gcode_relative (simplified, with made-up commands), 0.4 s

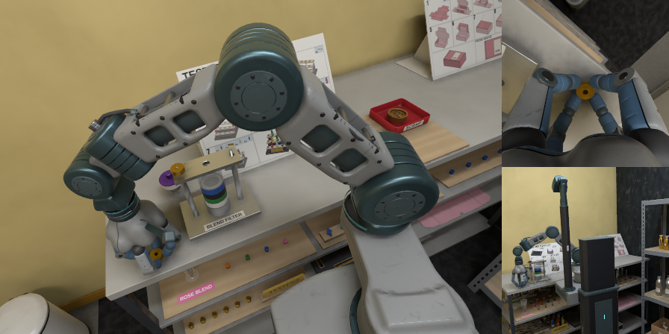R 317 409 19, 0 0 -100, -7 100 0, 25, tips 0 -22 157, 22 0 156, 0 22 157, -22 0 156. Base. Camera -35 208 553, 72 -7 -69, -20 -97 -11

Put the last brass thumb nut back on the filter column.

G91 G1 X-0.2 Y-0.5 Z9.0 A0.0 B0.0 C0.3 S8.6
M100 (thumb) 0.0 -0.2 0.4
M100 (index) -0.5 0.0 0.2
M100 (middle) 0.0 0.5 0.8
M100 (ring) -0.1 0.0 0.7
